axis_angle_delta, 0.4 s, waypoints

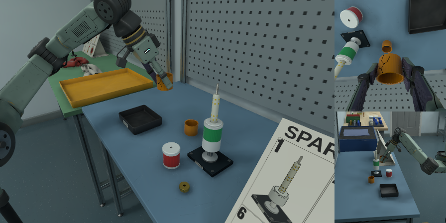R 704 88 222, 50 5 -86, -11 99 0, 51. Base. Camera 536 -465 429, 27 83 -49, 95 -32 -2

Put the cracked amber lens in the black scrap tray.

position: -6.1 11.2 -11.1; rotation: 0.00 0.01 1.00 24.1; gripper: 4.6
base: 0.0 0.0 0.0
